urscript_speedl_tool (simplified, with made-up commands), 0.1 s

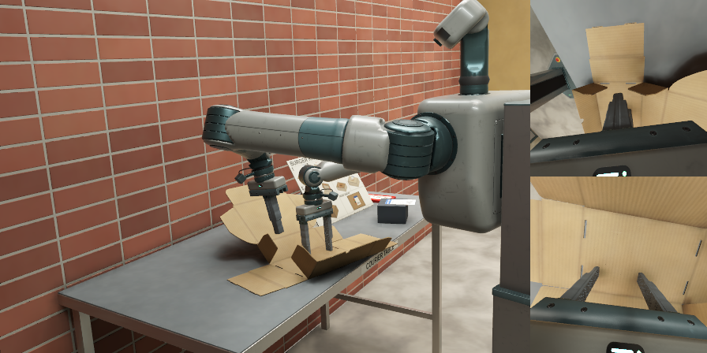R 143 609 1704, 5 100 -6, -78 0 -62, 90. L 11 486 1580, 20 98 -3, -67 15 72, 0. Base. Camera 624, -1 20 98, 100 6 0

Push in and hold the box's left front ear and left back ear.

right: speedl(in_tool([0.000, 0.000, 0.000, 0.00, 0.00, 0.00]), a=5)
right: rq_move(76)
left: speedl(in_tool([-0.001, 0.000, 0.000, 0.02, 0.09, 0.04]), a=5)
left: rq_move(255)
set_base([0.000, 0.000, 0.00])
